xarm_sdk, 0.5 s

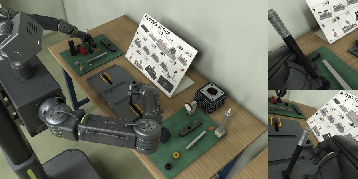R 494 -118 103, -14 28 -95, 70 70 10, 27, tips 12 19 104, 20 59 105, 5 59 105, -9 33 55, -18 33 50. L 506 373 80, 6 -35 -94, -99 11 -10, 3, tips 12 -31 104, 20 -45 105, 5 -48 105, -8 -34 49, -18 -34 44. Base. Camera -51 -797 1162, 40 52 -76, 79 -61 0
right.set_servo_cartesian([493.7, -117.8, 103.2, 173.7, -16.8, 136.8])
right.set_gripper_position(288)
right.move_thumb(12.0, 18.9, 104.5)
right.move_index(20.0, 59.0, 104.9)
right.move_middle(4.8, 58.5, 105.1)
right.move_ring(-8.5, 33.4, 55.1)
right.move_little(-18.1, 32.9, 50.2)
left.set_servo_cartesian([506.0, 372.9, 80.1, -173.7, -19.8, -98.2])
left.set_gripper_position(35)
left.move_thumb(12.5, -30.8, 104.1)
left.move_index(20.3, -45.4, 105.3)
left.move_middle(4.6, -48.2, 104.7)
left.move_ring(-8.1, -34.2, 48.6)
left.move_little(-18.0, -33.9, 43.6)
base.move(0.0, 0.0, 0.0)

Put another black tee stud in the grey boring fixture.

right.set_servo_cartesian([491.8, -129.8, 113.5, 174.2, -15.8, 134.7])
right.set_gripper_position(282)
right.move_thumb(13.0, 19.9, 104.5)
right.move_index(20.0, 59.1, 104.9)
right.move_middle(4.8, 58.1, 105.0)
right.move_ring(-8.6, 33.3, 55.1)
right.move_little(-17.8, 32.2, 49.8)
left.set_servo_cartesian([502.0, 357.5, 83.4, -173.7, -19.9, -100.2])
left.set_gripper_position(0)
left.move_thumb(13.8, -41.6, 100.4)
left.move_index(18.9, -39.9, 103.3)
left.move_middle(4.8, -42.3, 101.9)
left.move_ring(-8.1, -35.4, 46.6)
left.move_little(-18.1, -35.3, 42.3)
base.move(0.0, 0.1, 0.0)
